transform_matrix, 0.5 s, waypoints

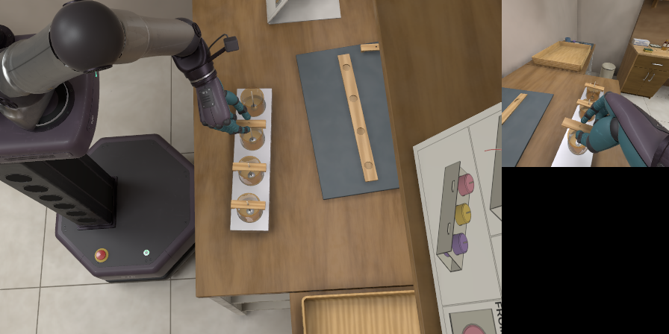R 479 -34 924, 52 -5 -85, -10 -99 0, 6, tips 16 31 124, 16 60 125, 6 44 67, -10 41 60, -22 40 54. Base. Camera 557 -516 2010, -6 33 -94, 100 -5 -8
matrix: 0.849 -0.100 0.519 0.479 -0.087 -0.995 -0.049 -0.034 0.521 -0.004 -0.853 0.924; gripper: 0.006; thumb: 0.016 0.031 0.124; index: 0.016 0.060 0.125; middle: 0.006 0.044 0.067; ring: -0.010 0.041 0.060; little: -0.022 0.040 0.054
base: 0.000 0.000 0.000

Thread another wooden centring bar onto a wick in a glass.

matrix: 0.849 -0.090 0.520 0.480 -0.078 -0.996 -0.046 -0.035 0.522 -0.001 -0.853 0.891; gripper: 0.000; thumb: 0.016 0.035 0.123; index: 0.017 0.056 0.124; ring: -0.010 0.042 0.059; little: -0.021 0.041 0.053
base: -0.001 -0.001 0.000
